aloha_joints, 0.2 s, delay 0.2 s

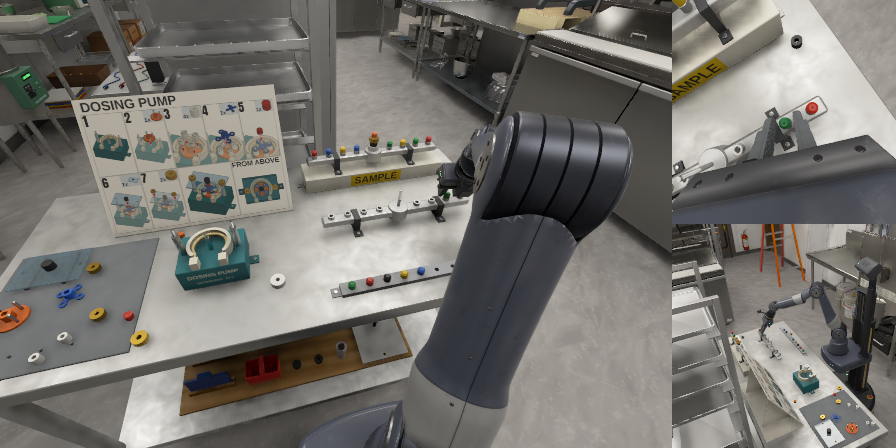R joints 35 31 77 16 44 150, 560 -298 71, 50 -12 -86, -23 -97 0, 28. Torso joints 372. Base. Camera 22 133 543, 71 -17 -69, -23 -97 0
[0.610, 0.542, 1.342, 0.279, 0.767, 2.616, 0.25, 0.372, 0.000, 0.000, 0.000]

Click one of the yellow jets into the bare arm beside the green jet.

[0.648, 0.373, 1.518, 0.281, 0.768, 2.605, 0.26, 0.372, 0.000, 0.000, 0.000]
